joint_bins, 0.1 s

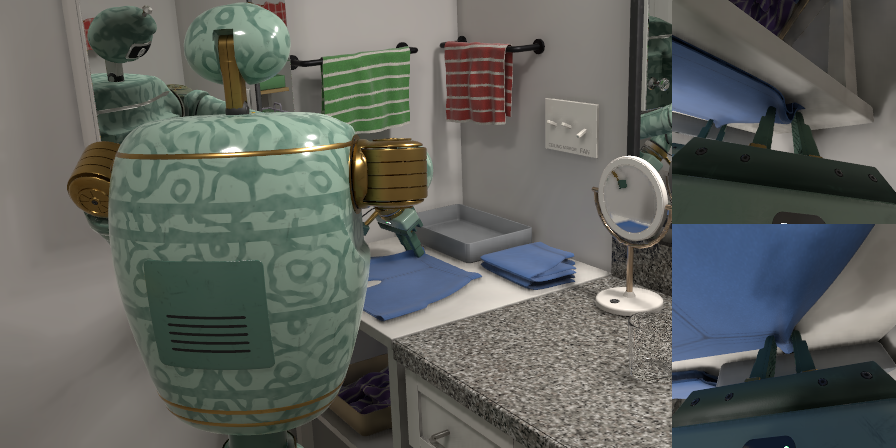R joints 87 1 -110 28 -128 77 -119, 697 -183 878, 34 -32 -89, 69 72 0, 23. L joints 37 5 -32 89 39 -82 32, 599 39 878, 59 -31 -74, 45 89 -2, 24. Torso joints 334. Base. Camera -1190 -440 1508, 93 22 -28, 21 -98 -7

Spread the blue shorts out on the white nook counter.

128 130 128 131 128 128 129 47 128 127 128 128 128 127 129 49 128 128 128 128
